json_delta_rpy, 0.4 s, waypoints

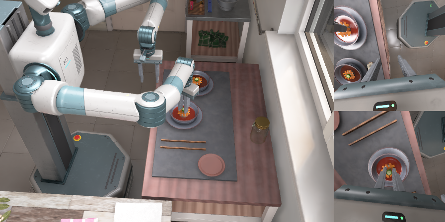R 585 54 69, 0 0 -100, -88 47 0, 21. L 406 184 116, 0 0 -100, -100 -8 0, 62. Base. Camera 677 -1031 1255, -10 66 -74, 99 14 -1

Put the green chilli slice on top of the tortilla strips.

{"right": {"position": {"x": 0.1, "y": -1.6, "z": -5.1}, "grip": 0.15}, "left": {"position": {"x": 0.0, "y": 0.1, "z": 0.0}}}
